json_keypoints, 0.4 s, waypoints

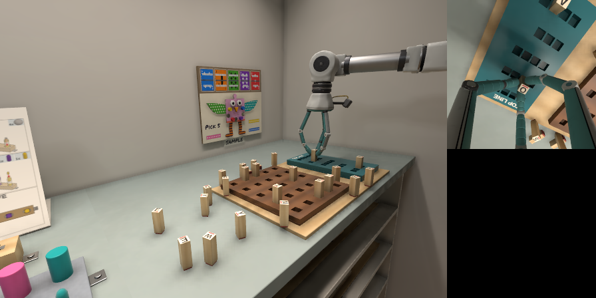R 617 -371 61, 4 2 -100, -9 100 2, 13, tips 0 -11 198, 13 6 199, -13 6 200. Base. Camera 183 303 258, 81 -53 -23, -56 -83 -5
{"arm": {"points": [611.2, -374.1, 181.1, 618.0, -388.0, 60.9, 615.1, -354.8, 61.5], "thumb": [0.0, -11.5, 198.2], "index": [12.8, 5.7, 199.0], "middle": [-12.5, 5.5, 199.6]}, "base": [0.0, 0.0, 0.000]}

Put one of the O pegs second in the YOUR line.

{"arm": {"points": [610.5, -373.8, 177.1, 616.7, -381.2, 57.0, 614.9, -361.0, 57.4], "thumb": [0.0, -11.5, 198.1], "index": [7.0, 4.3, 197.4], "middle": [-6.6, 4.3, 197.9]}, "base": [0.1, 0.1, 0.000]}
